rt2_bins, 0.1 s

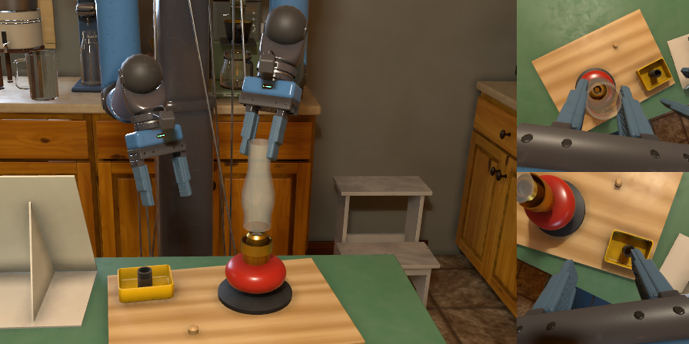R 481 -231 195, 34 9 -94, 26 -97 0, 69. L 585 -95 297, 30 -34 -89, -75 -66 0, 39. Base. Camera 1519 -536 643, -85 40 -35, 42 91 3

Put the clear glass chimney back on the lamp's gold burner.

0 128 128 128 128 128 127 67 129 128 127 128 128 128 175 128 128 128
